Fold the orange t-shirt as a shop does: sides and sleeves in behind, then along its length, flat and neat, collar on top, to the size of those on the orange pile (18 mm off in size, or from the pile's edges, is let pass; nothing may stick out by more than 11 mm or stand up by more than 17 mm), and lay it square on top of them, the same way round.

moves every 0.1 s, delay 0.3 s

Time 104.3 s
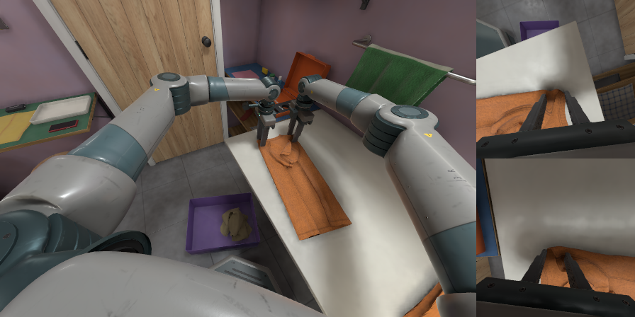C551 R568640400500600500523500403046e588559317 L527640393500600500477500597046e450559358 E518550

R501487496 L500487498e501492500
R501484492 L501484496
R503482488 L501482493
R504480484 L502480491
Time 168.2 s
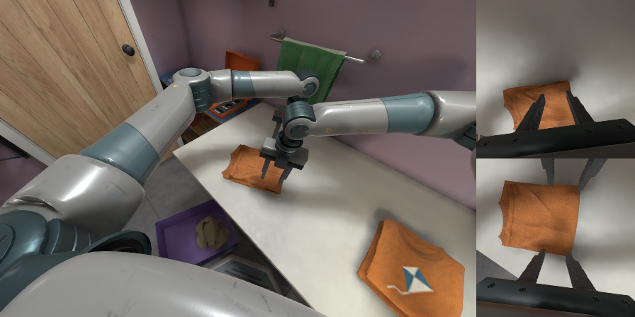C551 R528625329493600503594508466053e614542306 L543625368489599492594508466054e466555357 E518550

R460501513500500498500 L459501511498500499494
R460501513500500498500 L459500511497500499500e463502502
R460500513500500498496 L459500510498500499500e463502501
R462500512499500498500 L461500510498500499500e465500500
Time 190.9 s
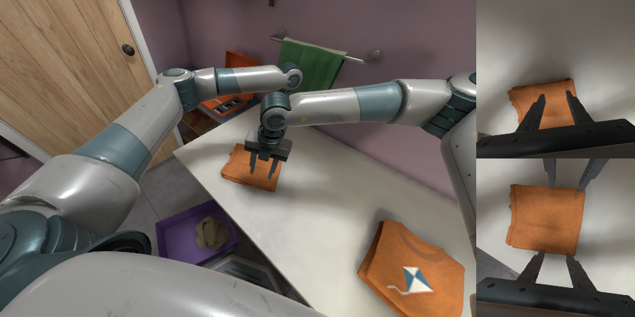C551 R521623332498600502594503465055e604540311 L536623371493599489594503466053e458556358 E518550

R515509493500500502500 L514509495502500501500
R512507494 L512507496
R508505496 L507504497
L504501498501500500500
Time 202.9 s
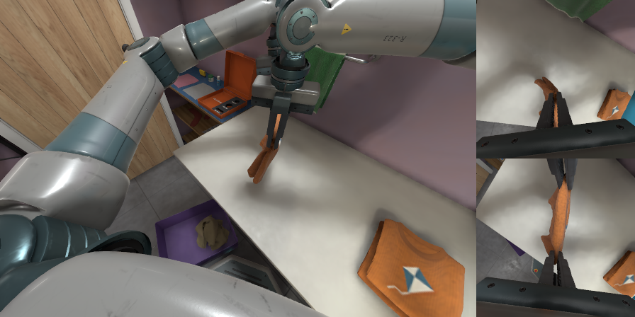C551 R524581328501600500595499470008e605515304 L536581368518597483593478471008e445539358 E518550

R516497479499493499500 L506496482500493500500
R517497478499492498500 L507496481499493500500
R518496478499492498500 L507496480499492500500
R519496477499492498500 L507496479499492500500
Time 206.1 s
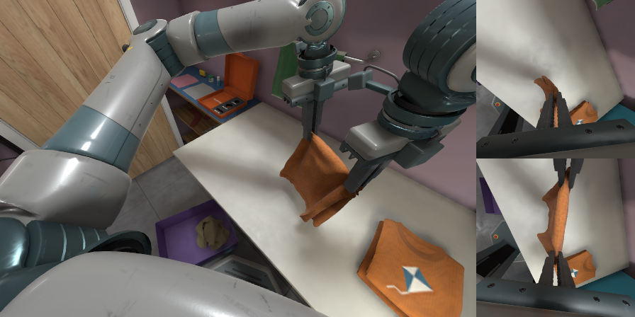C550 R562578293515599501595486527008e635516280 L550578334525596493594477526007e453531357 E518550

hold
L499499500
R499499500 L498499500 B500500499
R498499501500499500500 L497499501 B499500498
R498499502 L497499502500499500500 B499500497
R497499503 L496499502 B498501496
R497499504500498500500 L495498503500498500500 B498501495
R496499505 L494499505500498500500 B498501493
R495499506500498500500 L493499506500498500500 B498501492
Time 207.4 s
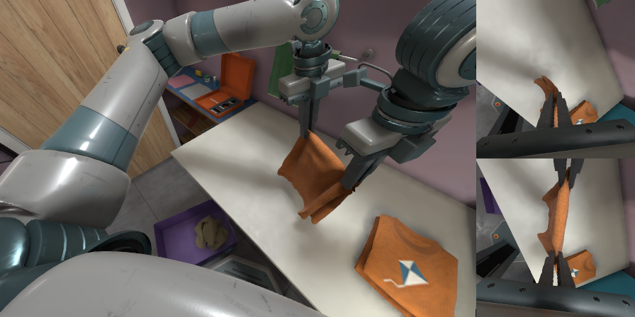C550 R561578296514599501595486529008e634517282 L548578336525596493593477528007e450532357 E518550

R493499511500497500500 L488499510 B496501487
R493499512500496500500 L487500511500496500500 B496502486
R492499513500496500500 L487499511500496500500 B495502485
R491499514500495500500 L485499512500495500500 B495502484
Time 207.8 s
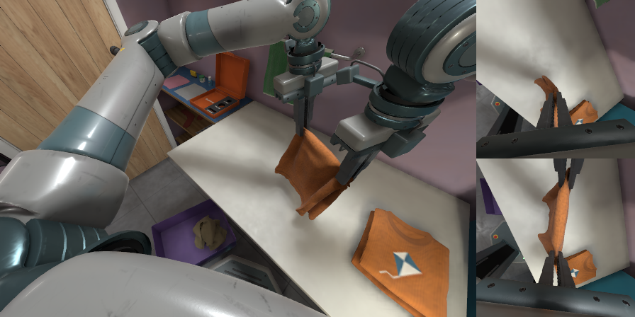C550 R560578299514599502594486532008e633517284 L546578339526596494592477531007e447532358 E518550

R490499514500495500500 L484499512500495500500e484498499 B494502484
R490499515500495500500 L484499512500495500500e484498499 B494502483
R489499516500495500500 L483499513500495500500e482499499 B494502481
R489499516501495500500 L482498513500495500500 B494502480
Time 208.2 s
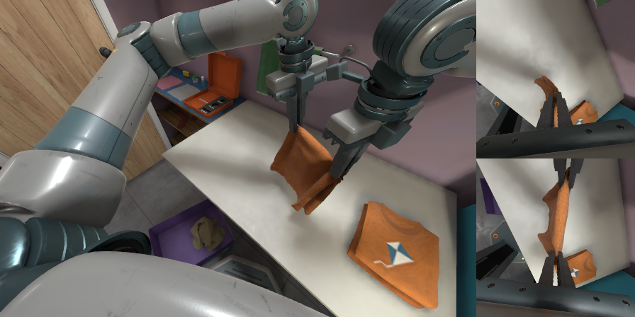C550 R558578303514599502593486535008e631518286 L542578342526596495591477535007e444532358 E518550

R489499517501495500500 L482499514500495500500 B494502480
R487499517501495500500 L480499515500495500500 B493502479
R486499518500494500500e486500512 L479499514500494500500 B493502478
R486499518500494500500e486502513 L478499514501494500500 B492503478
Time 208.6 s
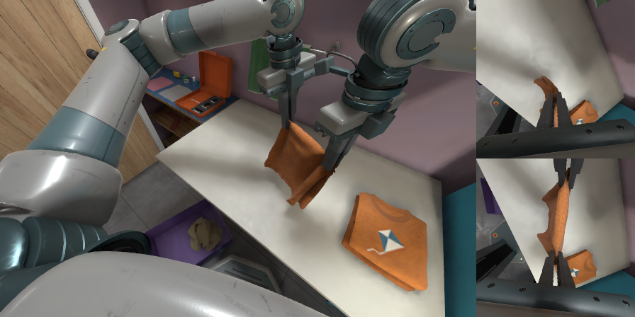C550 R554577309514599503590486541008e627518291 L537577347526596497589477540007e437531357 E518550

R485499519500494500500e485501513 L477498514501494500500 B492503477
R485499519500494500500 L476499515501494500500 B492503476
R484500519500493500500 L476499515500493500500 B493503476
R484500519501493500500 L476499515500493500500 B492503476
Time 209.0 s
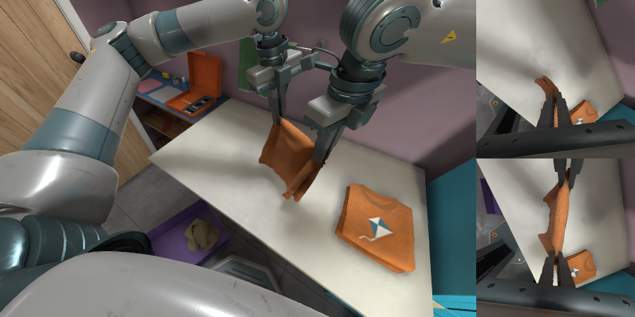C550 R550577315513599504588486546008e623518295 L530577351526596498586477545007e430532357 E518550

R483500520501493500500 L475499515500493500500 B492503475
R482499519501493500500 L474499514500493500500 B492502474
R482498518501493500500 L474498513500493500500 B492503474
R482499519500493500500 L474499514500493500500 B491503474
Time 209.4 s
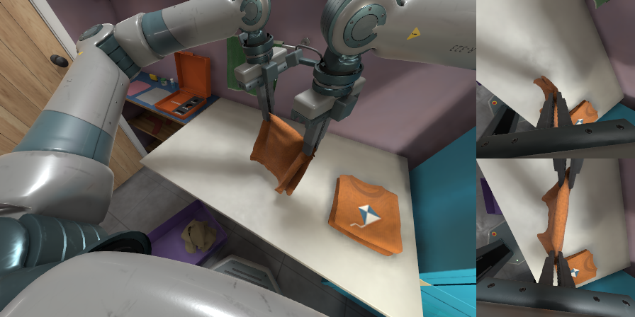C551 R545578321513599504584487552008e618519299 L523578356526596500583477551007e423533355 E518550

R481499519500493500500 L473499513500493501500 B491503474
R479499519500493500500 L471499512500493501500 B491503474
R479499518501493500500 L471499512500493501500 B491503473
R479499518501493500500 L471499512500493500500e473501491 B491503473
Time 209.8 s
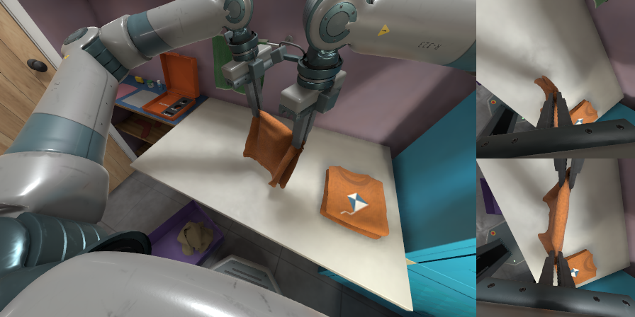C550 R540577327513599505580486558008e612520303 L515577361527596502579477557007e415534354 E518550

R479499517501493500500 L471499511500493500500 B492503473
R479499517500493500500 L471499511500493500500 B492503473
R479499517500493500500 L471499510500493500500 B491503473
R478500517500493500500 L471499510501492500500 B491503473
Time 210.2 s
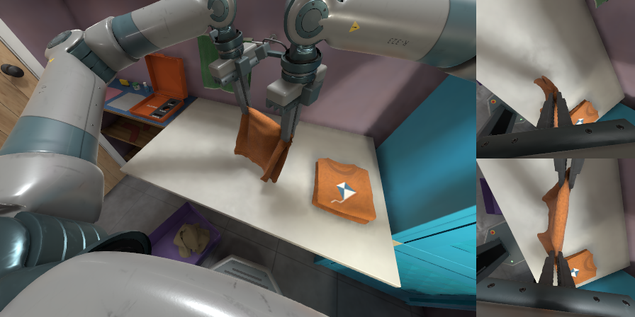C550 R533577333513599507576486564008e606520307 L506577365526597504574478563007e408535352 E518550

R478499516501493500500 L471498508501492500500 B491503474
R478499515501493500500 L471498507501493500500 B491503474
R478499515501493500500 L471499508500493500500 B491503474
R478499514500493500500 L471499507500493500500 B492503474
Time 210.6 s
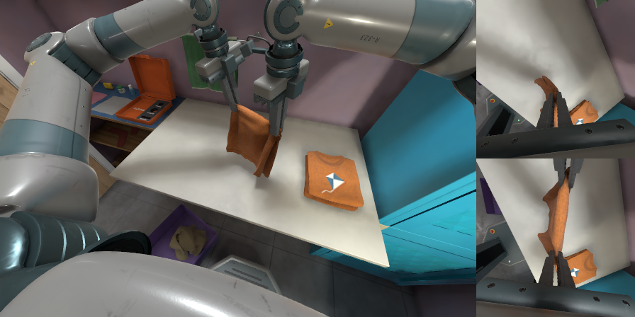C550 R526577339512599507570486570008e599521311 L496577369526596506569477568007e399535348 E518550

R478499513500493500500 L471499506500493501500 B492503474
R478499513500493500500 L471499506500493501500 B492503475
R478499512501493500500 L472499504500493501500 B492503475
R478499511501493501500 L472498504500493500500 B492503476
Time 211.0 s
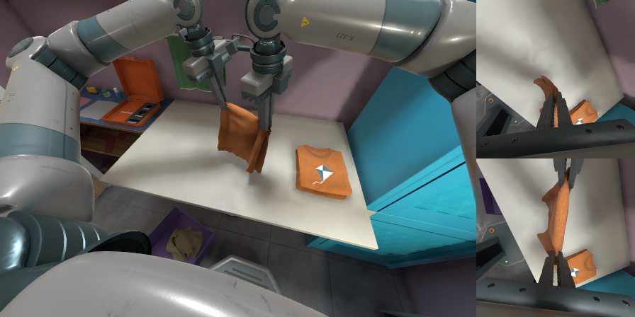C550 R519577344512599508565486575008e592521314 L487577372525596508564477573007e392537345 E518550

R478499511501493501500 L473499503500494500500e480501487 B492503476
R479499510500494501500 L474499503500494500500 B492503477
R479499510500494500500 L474499502500494500500 B493502478
R480499509500494500500 L475499502500494500500 B493502479
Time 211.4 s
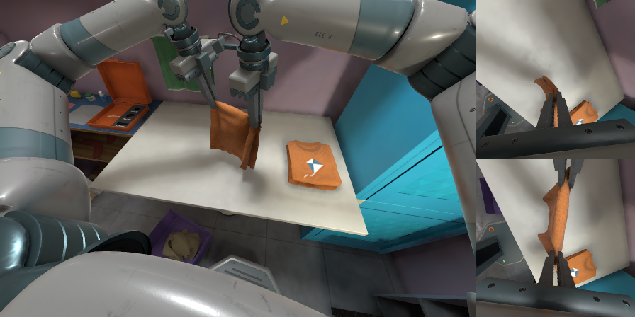C551 R512577348511599509559486579008e585522316 L478577373524597510558477578007e386538341 E518550

R480499508501494500500 L475498502500494500500 B493502479
R481499508501494500500 L477498501500495500500 B493503479
R481499507501495500500 L477498501500495500500 B494502480
R482499507500495500500 L478499500500495501500 B494502481
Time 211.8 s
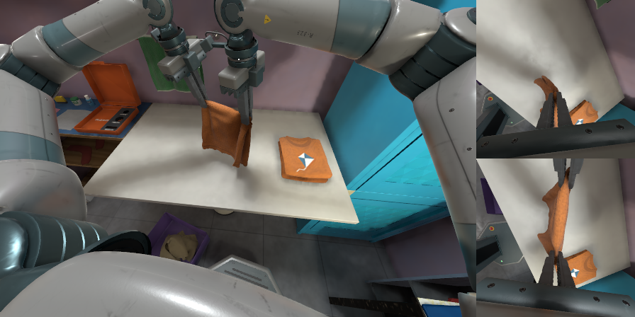C551 R505577352510599509554487583008e578522317 L470577375524596511553477581007e379538336 E518550

R483499506500495500500 L479499500500495501500 B494502482
R484499505500495500500 L481499499500495501500 B494502483
R484499504501495500500 L481498499501495500500 B495502484
R485498504501496500500 L482499499501495500500 B495502485
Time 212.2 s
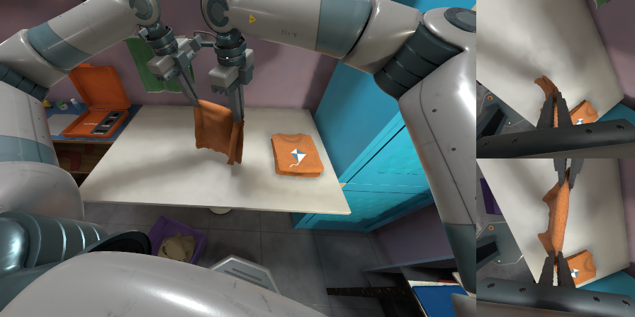C551 R499577355510599510549486586008e572522318 L463577375523597512549478584007e375539333 E518550

R487499504500496500500 L484499499500496500500 B496502486
R487499503500497500500 L485499499500496500500 B496501487
R489499503500497500500 L486498499500497500500 B496501488
R490499502501497500500 L487498499500497500500 B496501489
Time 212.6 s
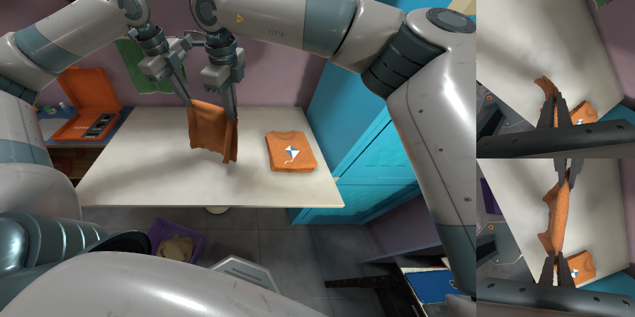C550 R494577357509599511545486588008e567522319 L457577375522596514545477587007e371540329 E518550

R490498502501497500500 L488498498500497500500 B497501490
R491499501501497500500 L489499498 B497501491
R492499501 L491499499500498500500 B497501492
R494499501500498500500 L492499498500498500500 B498501493
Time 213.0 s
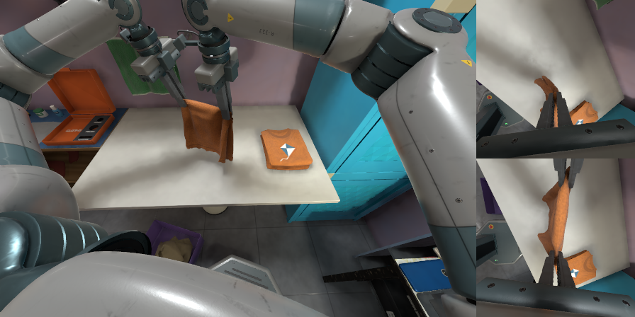C550 R490577358509599511542486590008e563522319 L452577375522597514542477588007e368541327 E518550

R495499500 L494498498 B498501495
R496499500500498500500 L495499498500498500500 B499500496
R497499500 B499500497
L498498498
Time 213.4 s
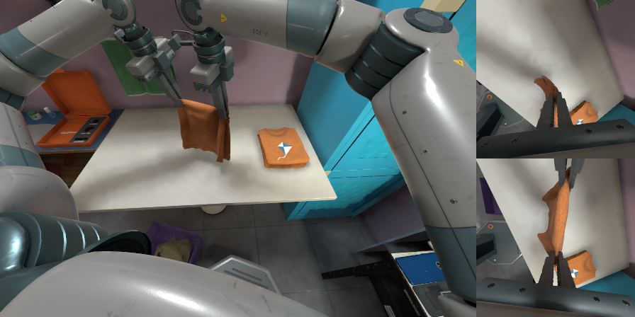C550 R488577359509599512540486591008e560522319 L449577375522596515540478589007e366541325 E518550

B499500499
R499499498
R500499498
hold
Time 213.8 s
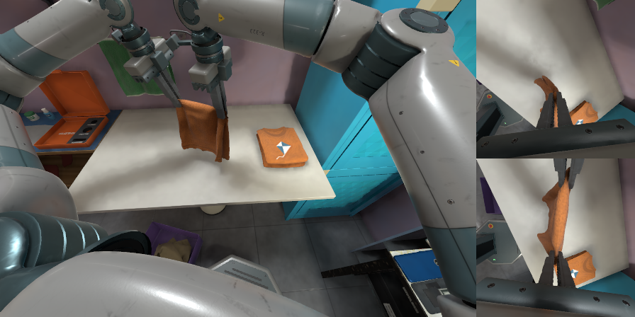C550 R487577359508599512539486591008e559522319 L448577375522597515539478590007e365541324 E518550

L500499499
hold
hold
hold
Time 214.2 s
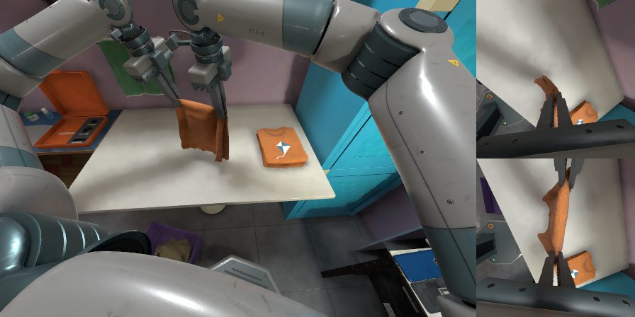C550 R486577359509599512539486591008e559522319 L448577375522596515538478590007e365541324 E518550

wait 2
R504499502 L503498502501499500500
R507498505501499499500e500494498 L506498505
R510498509502498499500e502489497 L509498508502498499500
R512497511502497498500e502487496 L511498509502497499500
R513497513503497498500 L512497510503497499500
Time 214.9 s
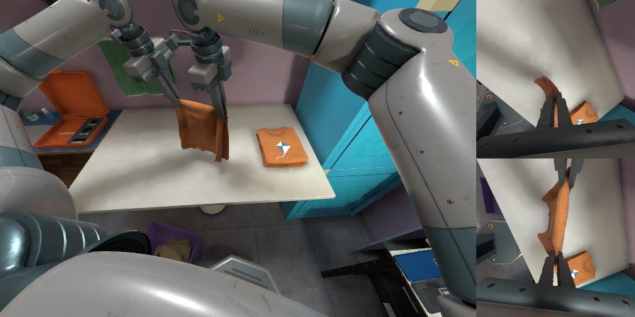C550 R487577359508599512539486591008e559522319 L448577375522596515538478590007e365541324 E518550

R514497515503497498500 L513497511503497499500
R516497517503497499500 L514497513503497499500
R518498518503497499500 L515497514503496499500
R519498520504496498500 L516497515503496499500
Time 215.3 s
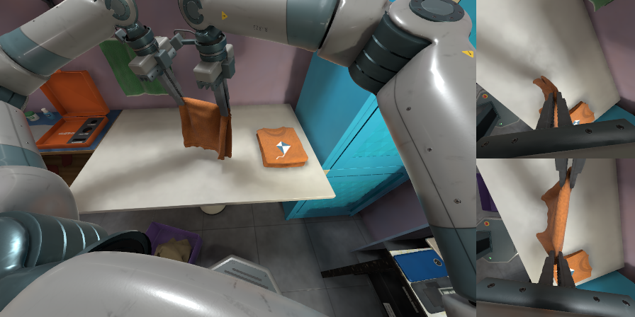C550 R490577363510599514536484592008e560519317 L451577378522596517536476590007e367541326 E518550

R520498521504496498500 L517497515503496499500
R520497522504496498500 L518497516504495498500
R521496523505496498500 L519496517504495498500
R523496524505495498500 L521496518504495498500
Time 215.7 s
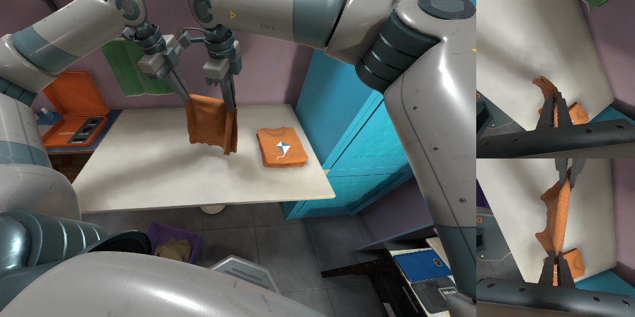C551 R495577369511598517533480592008e563519317 L455577383522595521533473590007e371541329 E518550

R524496525505495498500 L522496518504495499500
R526497526505495498500 L523497519504495499500
R526497526505495498500 L524497519504495499500
R527497526505495498500 L524497519505495498500
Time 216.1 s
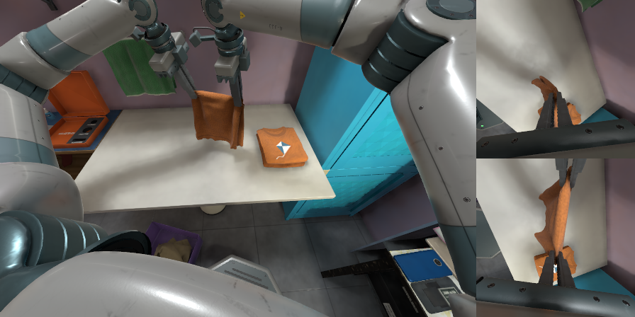C551 R501576376512597522528475593008e566519317 L461576389523594525528469591007e375540333 E518550

R527497526505495498500 L525496519505495498500e521495514
R529497527506495498500 L525496519505494498500
R530497527506494498500 L527496519504494499500
R530497526506494498500 L528497518504494499500
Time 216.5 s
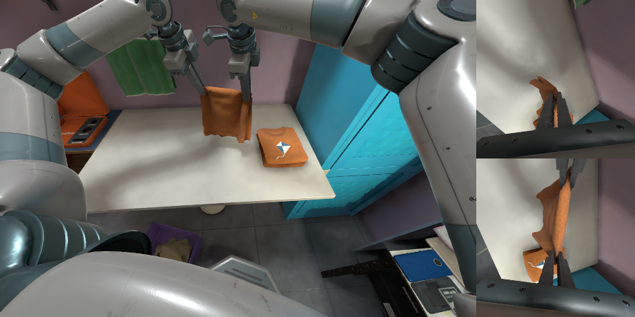C551 R508575385512595528523470593008e569519317 L468576395523593530523465591007e381540338 E518550

R531497526505494498500 L529497518504494499500
R532497525505495498500 L530498517505495499500
R532497524505495498500 L530498516505495499500
R532498523505495499500 L530498515505495499500
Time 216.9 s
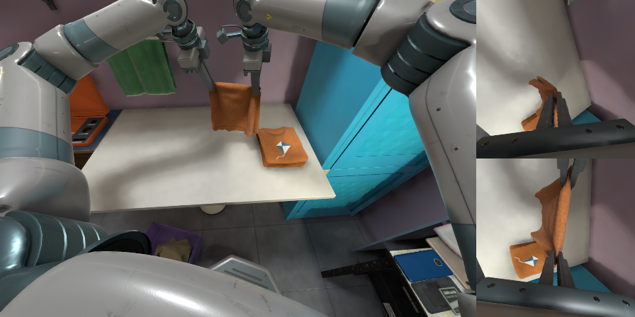C551 R517575394512593534517465592008e574520316 L476575401522591535516461591007e388538342 E518550

R533498523505495499500 L531498515504494499500
R533499522505495499500 L532498514504494499500
R533499521505495499500 L532498513504494499500
R532499519505495499500 L531498512504495499500
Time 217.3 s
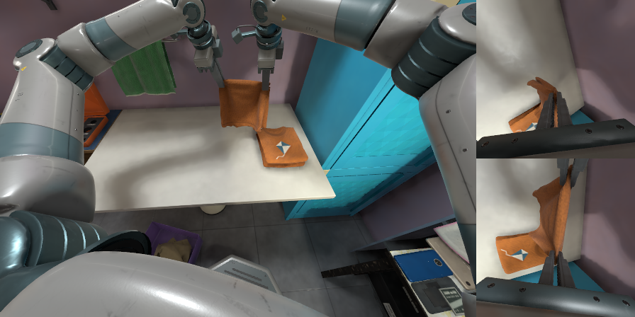C551 R527574402512591539511460591008e579521316 L485574407521589540511457589007e396537347 E518550

R532498519504495499500 L531498510504495499500
R532498518504495499500 L530498510503495500500
R531499517504495499500 L530499509503495500500
R530499516504495499500 L529499509503495500500
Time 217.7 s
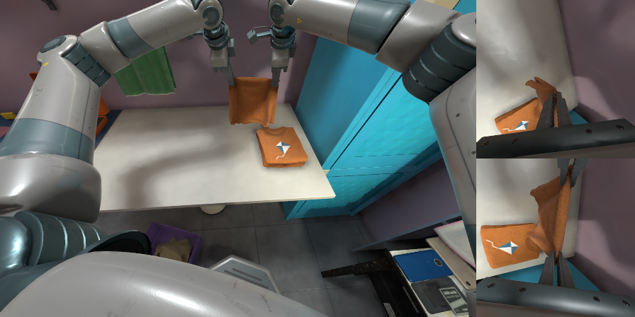C551 R537574409511589544506456589008e585523315 L494574412519587545505453588007e405537351 E518550

R530500515504496499500 L529499508503496499500e531496508
R529499514504496499500 L528499508503496499500
R527499512503496499500 L526498507503496500500
R525499512503496499500 L525499506503496500500
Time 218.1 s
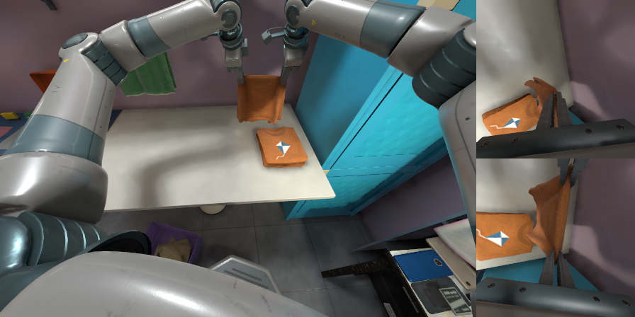C551 R546574415509587548500452588008e590525314 L504574415517586548501451587007e415536354 E518550

R524499511503497499500 L524499505503496500500
R523499510503497500500 L522499505
R521499509503497500500 L521499505502497500500
R520499508 L519499504502497500500
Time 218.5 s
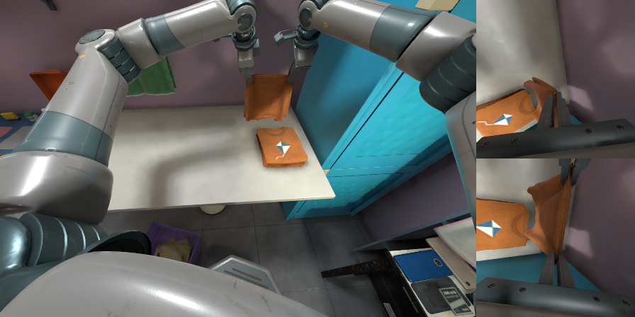C551 R555575420507586551496449586008e594526313 L512575418515585551497449586007e423535356 E518550

R518499508502498499500 L518499504502497500500
R516500507502498499500 L515499503
R513499505502498499500 L513499503502498500500
R509499503 L509499501
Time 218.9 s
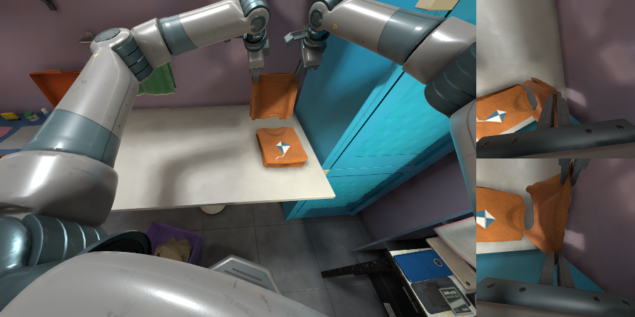C551 R561575423506584553493447585008e597528312 L519575420513584553494447585007e431535357 E518550

hold
hold
hold
hold
